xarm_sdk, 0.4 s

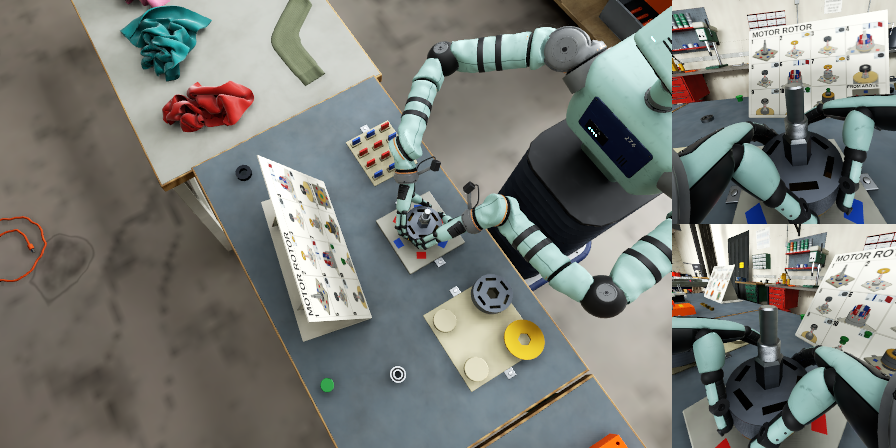R 554 -111 64, -25 62 -74, 93 37 0, 81, tips 10 -13 102, 15 97 99, 1 95 103. L 544 -83 66, 20 -59 -78, -95 -31 0, 81, tips 10 12 102, 16 -97 99, 2 -94 104. Base. Camera 930 186 1279, -14 -31 -94, -86 50 -4
right.set_servo_cartesian([553.6, -110.8, 63.6, 179.9, -42.0, 112.0])
right.set_gripper_position(850)
right.move_thumb(9.7, -12.9, 102.1)
right.move_index(15.2, 97.0, 98.9)
right.move_middle(1.2, 94.5, 103.4)
left.set_servo_cartesian([543.6, -82.8, 65.7, -179.8, -38.3, -72.0])
left.set_gripper_position(850)
left.move_thumb(9.9, 11.7, 102.5)
left.move_index(16.1, -96.7, 99.3)
left.move_middle(1.6, -93.9, 104.0)
base.move(0.0, 0.0, 0.0)

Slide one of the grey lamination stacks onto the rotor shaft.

right.set_servo_cartesian([556.7, -118.6, 74.8, 179.8, -41.8, 112.0])
right.move_thumb(11.5, -23.1, 96.8)
right.move_index(16.8, 106.2, 92.3)
right.move_middle(3.2, 102.2, 96.9)
left.set_servo_cartesian([540.1, -74.4, 77.1, -179.8, -38.3, -71.9])
left.move_thumb(11.6, 21.8, 97.2)
left.move_index(17.0, -107.4, 91.7)
left.move_middle(2.6, -101.6, 98.5)
base.move(0.1, -0.1, 0.0)
